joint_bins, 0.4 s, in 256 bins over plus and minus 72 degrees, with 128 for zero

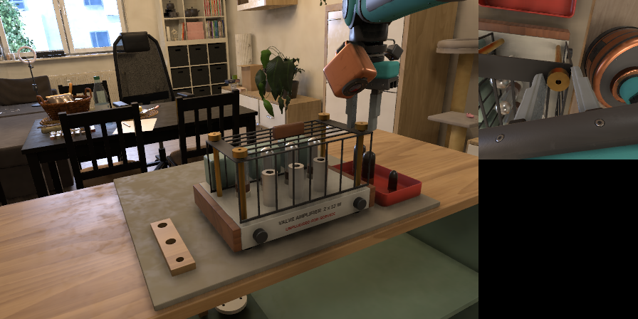R joints 53 1 93 0 86 -141, 429 -479 214, 0 0 -100, -100 3 0, 34. Camera 146 177 399, 65 -67 -35, -73 -68 -6

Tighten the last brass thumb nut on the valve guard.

128 128 128 128 128 127 78
